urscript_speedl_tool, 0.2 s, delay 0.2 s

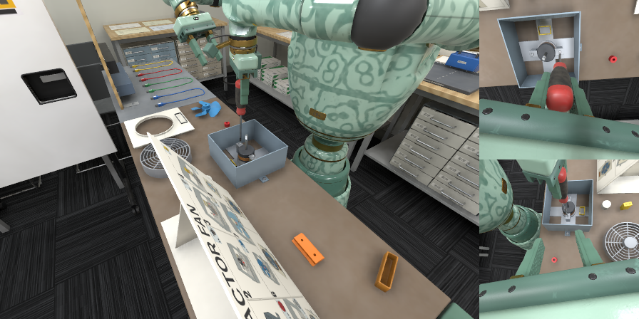R -87 213 691, 46 76 -45, -70 1 -71, 50. L 6 281 576, -1 100 0, -23 0 97, 29. Base. Camera 491, -1 67 74, 100 1 0

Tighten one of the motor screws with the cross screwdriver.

speedl(in_tool([0.000, 0.000, 0.000, 0.00, 0.00, 0.00]), a=5) # right
rq_move(139) # right
speedl(in_tool([0.001, 0.015, -0.001, 0.01, 0.00, -2.18]), a=5) # left
rq_move(210) # left
set_base([0.000, 0.000, 0.00])
